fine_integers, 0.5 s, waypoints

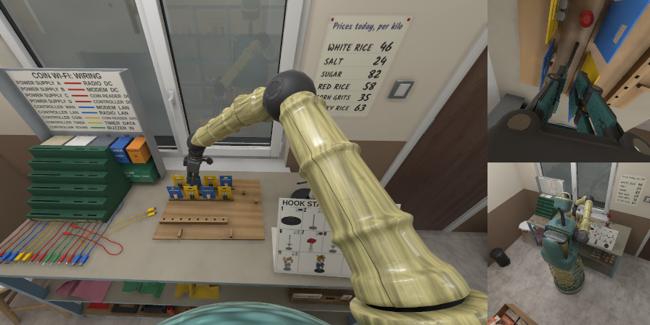R 786 273 126, -2 26 -96, -100 -3 1, 17. Base. Camera 136 2 772, 78 1 -63, 1 -100 0
78638,27334,12604,-21098,20596,2940,1704,0,0,0

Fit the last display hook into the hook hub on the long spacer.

78945,28374,3771,-21005,20621,2813,1706,-1,1,5
